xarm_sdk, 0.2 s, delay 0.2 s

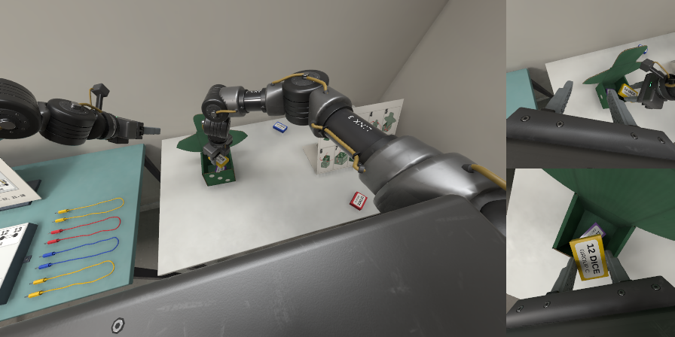R 582 6 171, 15 12 -98, 61 -79 0, 49. L 613 205 359, 59 -37 -72, -53 -85 0, 62. Base. Camera 118 -18 764, 53 -14 -84, -26 -97 0
right.set_servo_cartesian([581.7, 6.2, 171.0, -179.8, -11.3, 37.3])
right.set_gripper_position(380)
left.set_servo_cartesian([612.7, 205.1, 358.8, -179.7, -43.9, -32.4])
left.set_gripper_position(481)
base.move(0.0, 0.0, 0.0)

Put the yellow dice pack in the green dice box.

right.set_servo_cartesian([594.5, 19.1, 165.4, -180.1, -11.9, 33.7])
right.set_gripper_position(303)
left.set_servo_cartesian([612.5, 205.4, 358.8, -179.8, -44.0, -32.4])
